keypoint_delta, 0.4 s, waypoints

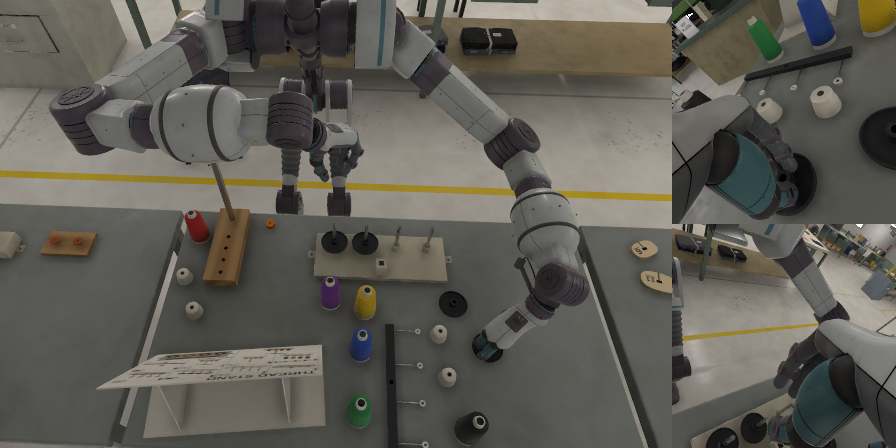R -2 736 682, 0 100 1, 80 -1 61, 33, tips 21 31 153, 34 85 155, 9 84 155. L 397 1067 386, 0 100 -1, 80 1 61, 11, tips 22 -42 153, 34 -73 155, 9 -75 154. Base. Camera 1850, 0 81 58, 100 0 0

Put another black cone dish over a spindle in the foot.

R500500500503500503496500497t500500500i500499500m500500500 L498480500491500493509500507t500494498i500504499m500503499 B500500500
